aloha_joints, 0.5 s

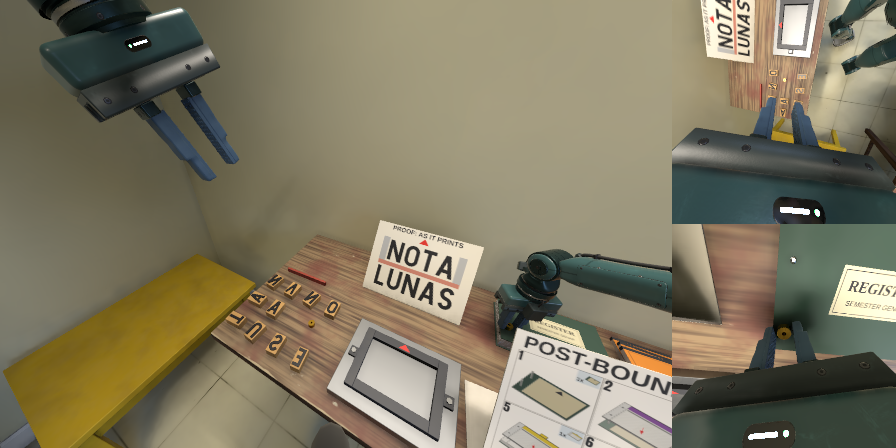R joints 85 64 -113 77 95 -63 -158, 465 -464 53, 0 1 -100, -18 -98 -1, 25. L joints 142 46 -100 102 -47 88 -68, 379 133 513, 16 -33 -93, -75 57 -33, 24. Torso joints 442. Base. Camera 119 -2 591, 84 -2 -54, -2 -100 0
[2.475, 0.796, -1.738, 1.781, -0.819, 1.531, -1.183, 0.21, 1.492, 1.125, -1.977, 1.343, 1.657, -1.099, -2.760, 0.23, 0.442, 0.000, 0.000, 0.000]

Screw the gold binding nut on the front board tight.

[2.475, 0.796, -1.737, 1.781, -0.819, 1.532, -1.183, 0.21, 1.491, 1.125, -1.977, 1.343, 1.657, -1.099, -2.761, 0.00, 0.442, 0.000, 0.000, 0.000]
